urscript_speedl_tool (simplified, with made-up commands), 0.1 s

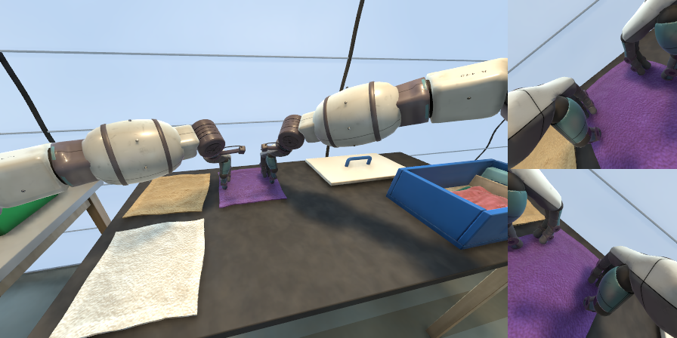R 66 378 624, 2 100 -1, -36 1 93, 33, tips 21 31 153, 30 85 155, 5 85 155. L -117 378 585, 0 100 0, 5 0 -100, 32, tips 21 -32 153, 30 -85 155, 6 -85 155. Base. Head -11 29. Camera 405, 0 48 88, 100 0 0

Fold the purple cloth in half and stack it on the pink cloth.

right: speedl(in_tool([0.000, 0.000, 0.000, 0.00, 0.00, 0.00]), a=5)
right: rq_move(184)
right: set_thumb([0.000, 0.000, 0.000])
right: set_index([0.000, 0.000, 0.000])
right: set_middle([0.000, 0.000, 0.000])
left: speedl(in_tool([0.000, 0.000, 0.000, 0.00, 0.00, 0.00]), a=5)
left: rq_move(185)
left: set_thumb([0.000, 0.000, 0.000])
left: set_index([0.000, 0.000, 0.000])
left: set_middle([0.000, 0.000, 0.000])
set_base([0.000, 0.000, 0.00])
set_head([0.00, 0.00])
